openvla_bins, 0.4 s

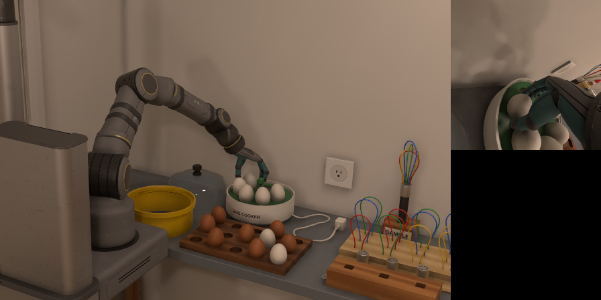R 73 89 2090, -3 94 33, 99 -2 15, 49, tips 12 8 104, 18 70 106, 3 70 105. Base. Camera 1701, 3 -94 -33

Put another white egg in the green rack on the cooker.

134 105 80 128 123 126 163 128 128 128 128 128 128 129 129 128 128 128 128
